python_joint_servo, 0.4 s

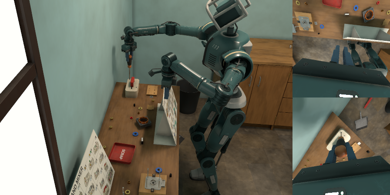R joints 80 42 -77 54 -100 91 -122, 586 -387 236, -1 -1 -100, -73 -68 1, 28. L joints 94 61 -76 106 -83 106 28, 429 298 371, 0 0 -100, -32 -95 0, 13. Torso joints 474. Base. Camera 684 1620 1275, -9 -82 -56, -99 10 2
right.servo_j([1.399, 0.739, -1.343, 0.950, -1.751, 1.596, -2.126])
right.gripper.move(0.028)
left.servo_j([1.632, 1.070, -1.324, 1.856, -1.455, 1.851, 0.483])
left.gripper.move(0.013)
torso.move(0.474)
base.move(0.000, 0.000, 0.000)

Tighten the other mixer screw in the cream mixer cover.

right.servo_j([1.392, 0.729, -1.349, 0.935, -1.761, 1.585, -2.149])
right.gripper.move(0.000)
left.servo_j([1.632, 1.067, -1.325, 1.852, -1.456, 1.851, 0.483])
